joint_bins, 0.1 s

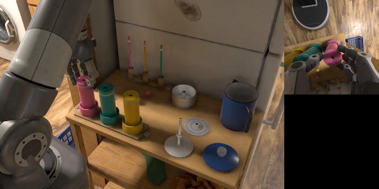R joints 0 43 44 104 -50 61 -37, 490 294 174, -8 -1 -100, 17 99 -2, 58, tips 0 -38 175, 30 26 179, 0 43 178, -30 28 176. Torso joints 851. Base. Camera -95 -447 823, 61 48 -62, 60 -80 -3

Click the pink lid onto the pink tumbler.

128 128 128 128 128 128 128 128 128 119 128 128 141 127 128 135 128 128 139 128 128 128 128 128
